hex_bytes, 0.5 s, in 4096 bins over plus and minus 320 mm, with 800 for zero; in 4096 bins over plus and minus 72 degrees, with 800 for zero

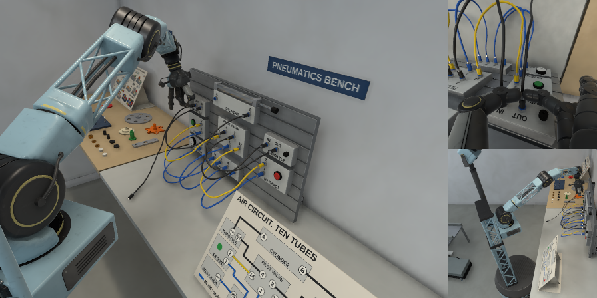R -146 478 1252, 31 94 -11, -58 28 76, 1, tips 0 -14 157, 30 114 166, 0 11 159, -30 114 166. Base. Camera 769, 3 49 87, 100 -5 0

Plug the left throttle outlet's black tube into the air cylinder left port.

8088077FC800800800E608007F08048008177EB80081D8088008057FA800800800
